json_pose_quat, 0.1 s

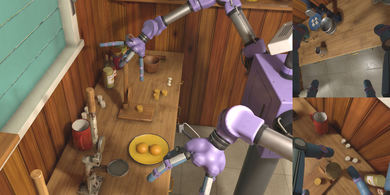R 730 -408 348, 66 32 -68, 9 -93 -34, 51, tips 0 -36 166, 146 0 158, 0 35 165, -146 0 158. L 474 417 435, 55 20 -81, 29 -96 -4, 195, tips 0 110 179, 110 0 179, 0 -110 179, -110 0 179. Camera 572 957 1210, 1 -78 -62, -100 -1 0
{"right": {"position": [0.730, -0.408, 0.348], "rotation": [0.180, -0.916, 0.019, -0.358], "gripper": 0.051, "thumb": [0.000, -0.036, 0.166], "index": [0.146, 0.000, 0.158], "middle": [0.000, 0.035, 0.165], "ring": [-0.146, 0.000, 0.158]}, "left": {"position": [0.474, 0.417, 0.435], "rotation": [0.066, -0.942, -0.132, -0.302], "gripper": 0.195, "thumb": [0.000, 0.110, 0.179], "index": [0.110, 0.000, 0.179], "middle": [0.000, -0.110, 0.179], "ring": [-0.110, 0.000, 0.179]}}

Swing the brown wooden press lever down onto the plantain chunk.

{"right": {"position": [0.740, -0.413, 0.341], "rotation": [0.178, -0.916, 0.019, -0.359], "gripper": 0.033, "thumb": [0.000, -0.028, 0.163], "index": [0.146, 0.000, 0.157], "middle": [0.000, 0.024, 0.163]}, "left": {"rotation": [0.065, -0.942, -0.131, -0.302]}}
